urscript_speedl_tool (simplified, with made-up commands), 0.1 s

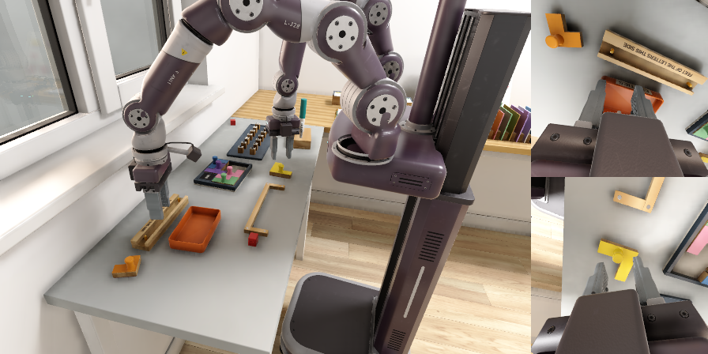R 61 439 917, 0 100 -1, -97 0 -22, 38. L -228 424 592, 0 100 1, 2 -1 100, 38. Base. Camera 518, 1 50 87, 100 -3 0

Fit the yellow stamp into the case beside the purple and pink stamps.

right: speedl(in_tool([0.000, 0.000, 0.000, 0.00, 0.00, 0.00]), a=5)
right: rq_move(151)
left: speedl(in_tool([0.101, -0.209, 0.014, 0.00, -0.01, -0.47]), a=5)
left: rq_move(151)
set_base([0.000, 0.000, 0.00])
